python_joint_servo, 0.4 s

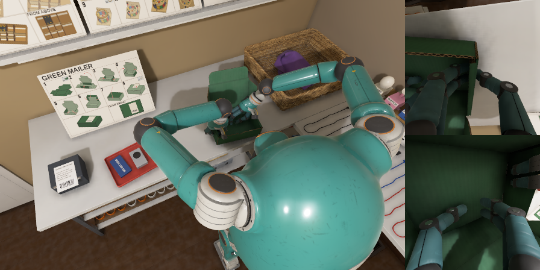R joints 82 53 -96 95 104 -33 -38, 468 -72 25, 6 52 -85, 8 85 52, 23, tips 0 -19 143, 12 21 146, -12 22 146. L joints 79 38 -81 105 62 -78 -8, 432 50 37, 20 -1 -98, 8 100 1, 4, tips 0 9 144, 12 -11 146, -12 -11 146. Torso joints 479. Base. Camera -119 346 936, 52 -22 -83, -37 -93 2
right.servo_j([1.434, 0.922, -1.668, 1.655, 1.817, -0.581, -0.662])
right.gripper.move(0.023)
right.move_thumb(0.000, -0.019, 0.143)
right.move_index(0.012, 0.021, 0.146)
right.move_middle(-0.012, 0.022, 0.146)
left.servo_j([1.370, 0.664, -1.411, 1.839, 1.077, -1.363, -0.134])
left.gripper.move(0.004)
left.move_thumb(0.000, 0.009, 0.144)
left.move_index(0.012, -0.011, 0.146)
left.move_middle(-0.012, -0.011, 0.146)
torso.move(0.479)
base.move(0.000, 0.000, 0.000)

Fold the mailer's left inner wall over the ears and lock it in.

right.servo_j([1.439, 0.938, -1.663, 1.673, 1.814, -0.597, -0.655])
right.gripper.move(0.059)
right.move_thumb(0.000, -0.055, 0.148)
right.move_index(0.012, 0.022, 0.146)
left.servo_j([1.369, 0.660, -1.410, 1.835, 1.073, -1.364, -0.134])
left.gripper.move(0.000)
left.move_thumb(0.000, -0.011, 0.132)
left.move_index(0.012, 0.007, 0.138)
left.move_middle(-0.012, 0.007, 0.138)
